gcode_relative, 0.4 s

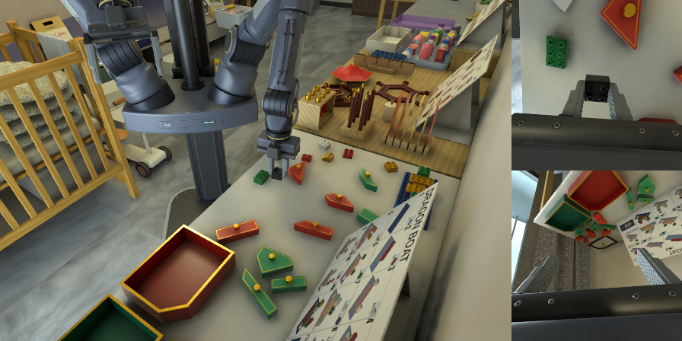R 493 -53 437, 63 12 -77, -19 98 0, 110. L 406 264 77, 1 0 -100, 48 88 0, 30. Base. Camera 1154 158 692, -78 4 -63, 8 100 -3

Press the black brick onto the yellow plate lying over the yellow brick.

T1 G91 G1 X0.0 Y0.1 Z0.0
T2 G91 G1 X22.3 Y88.7 Z18.2 A0.0 B0.1 C-1.4 S0.4
